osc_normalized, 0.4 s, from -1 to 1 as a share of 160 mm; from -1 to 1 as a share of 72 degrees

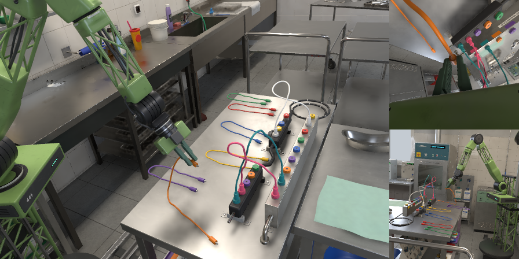R 794 -37 199, 54 -22 -81, 69 67 27, 13. Base. Camera 916 -822 829, -11 84 -53, 99 6 -12

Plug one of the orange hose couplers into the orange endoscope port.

[-0.064, 0.328, 0.346, 0.244, -0.031, -0.257, 1.00, 0.000, 0.000, 0.000]
